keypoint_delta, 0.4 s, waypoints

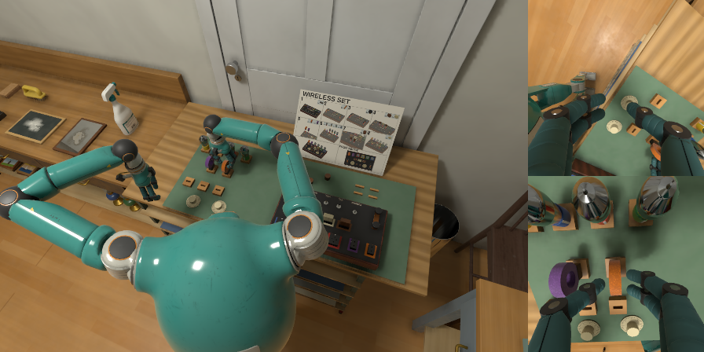R -255 1019 780, -1 100 0, 94 1 -35, 29, tips 0 -24 145, 12 22 147, -12 22 147. L -478 903 575, 0 100 0, -16 1 99, 29, tips 0 23 145, 12 -22 147, -12 -23 147. Base. Camera 1118, -7 82 56, 100 8 0

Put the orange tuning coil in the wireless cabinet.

R499503500509499497493499503t500504500i500494500m500495500 L500500500499500504500500495t500500500i500500500m500500500 B500500500
